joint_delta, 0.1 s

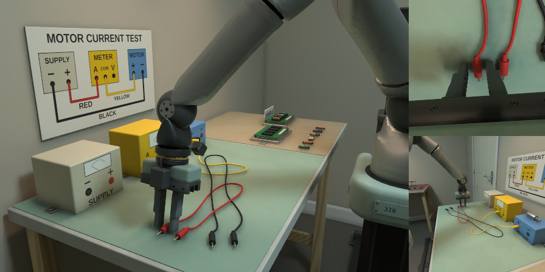R joints 31 42 -28 103 46 39 -86, 408 -409 15, 21 -1 -98, 3 100 0, 26. Torso joints 471. Base. Camera 881 -62 363, -84 -46 -28, -48 88 -1

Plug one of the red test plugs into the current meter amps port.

R500500500500500500500474
